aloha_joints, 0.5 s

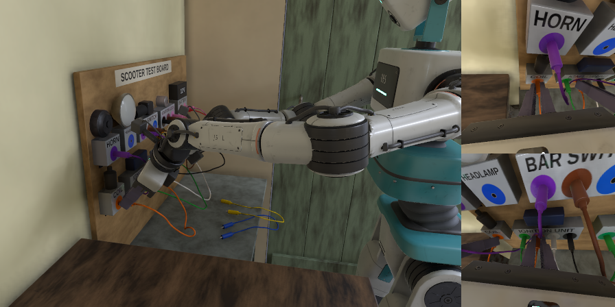R joints 61 -13 -49 46 9 -56 58, 728 89 941, 74 19 -65, -1 -96 -29, 12. L joints 81 38 -91 69 74 -41 44, 726 224 941, 63 -22 -74, 0 -96 28, 12. Torso joints 391. Base. Camera 373 908 1320, 15 -93 -33, -98 -17 3
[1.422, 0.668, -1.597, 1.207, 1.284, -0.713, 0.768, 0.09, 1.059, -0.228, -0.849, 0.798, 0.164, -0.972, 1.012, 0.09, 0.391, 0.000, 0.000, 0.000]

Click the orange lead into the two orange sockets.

[1.412, 0.632, -1.586, 1.137, 1.306, -0.691, 0.723, 0.00, 1.099, -0.262, -0.839, 0.671, 0.173, -0.887, 0.993, 0.00, 0.391, 0.000, 0.000, 0.000]
